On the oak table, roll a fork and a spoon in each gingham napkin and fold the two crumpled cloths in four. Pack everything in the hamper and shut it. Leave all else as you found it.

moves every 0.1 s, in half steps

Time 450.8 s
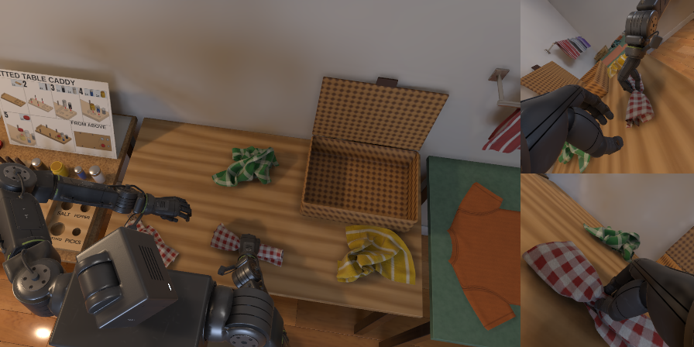C563 R493847356495597525509476597000t516533604i518545606m502539604r490534600l477540592e523791256 L443820369531595501405531497027t513480604i517441605m503441605r490441602l477439592e353736356

Rt499509495i500498498m501508501r499512502l497511501
Rt497488500i500514500m500520502r498523503l499520501
Rt497482501i500517500m500522501r499526502l500521500
Rt498478501i499517499m500518500r500518500
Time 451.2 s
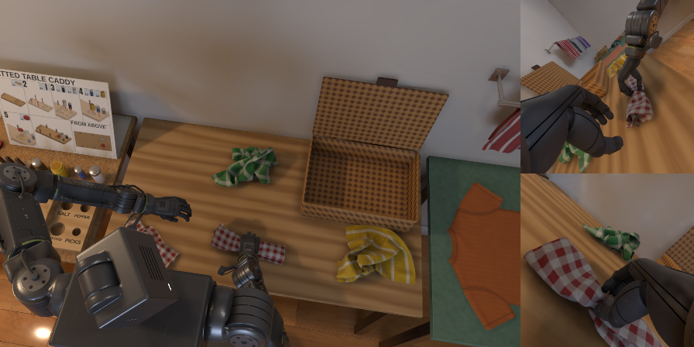C563 R493847356495597525509476597022t513523604i518558606m503558605r489558603l475560593e523791256 L442820369531595501405531497027t513480604i517441605m503441605r490441602l477439592e353736356

Rt499488501m500509500r501510499l501506499
Ri500503499l501504499
hold
Rt500501500
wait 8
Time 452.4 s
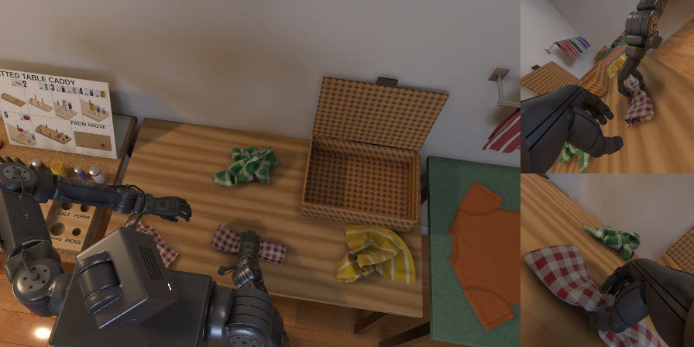C563 R493847356495597525509476597035t513515605i518563605m503564605r490564602l477566592e523791256 L442820369531595501405531497027t513480604i517441605m503441605r490441602l477439592e353736356

R500486498500500498500
R500470496498502496500e514496503
R500452498496502496500e520494505
R500440500494500494500
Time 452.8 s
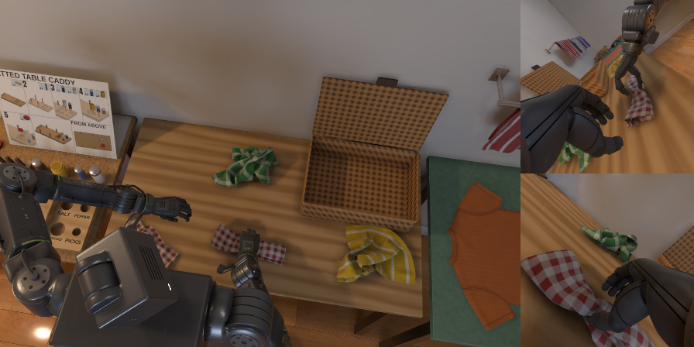C563 R493842356497597523509477597035t513515605i518563605m503564605r490564602l477566592e524791256 L442820369531595501405531497027t513480604i517441605m503441605r490441602l477439592e353736356

R506434508496496496500
R513434515498490496500
R521440527500484498500
R528444535502480498500
